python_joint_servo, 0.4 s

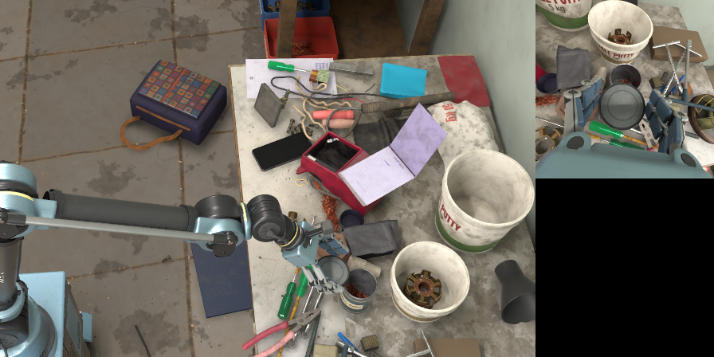R joints -5 14 118 -19 50 -152, 1037 10 141, 65 -18 -73, -27 -96 0, 87. Camera 736 -713 1748, 9 52 -85, 99 -10 4
arm.servo_j([-0.091, 0.251, 2.053, -0.325, 0.871, -2.656])
arm.gripper.move(0.087)

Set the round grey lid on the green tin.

arm.servo_j([-0.091, 0.276, 2.109, -0.412, 0.756, -2.596])
arm.gripper.move(0.060)
